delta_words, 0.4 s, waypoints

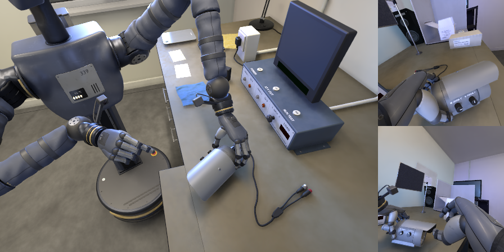R -140 445 320, 85 52 -8, 37 -70 -62, 18, tips 15 24 124, 15 70 125, 7 44 74, -10 40 66, -22 39 59. L 83 550 356, -22 91 -35, -68 11 72, 77, tips 15 -3 125, 21 -95 125, 4 -95 126, -13 -90 122, -27 -92 108. Camera 607, -5 74 67, 100 6 0

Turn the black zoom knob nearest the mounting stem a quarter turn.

R right 1 close 1t500500500i500500500m500500500r500500500l500500500 L right 44 down 2 near 9 tipnear 17 tipright 17 close 14t503464496i499524501m500512499r500500500l500500501
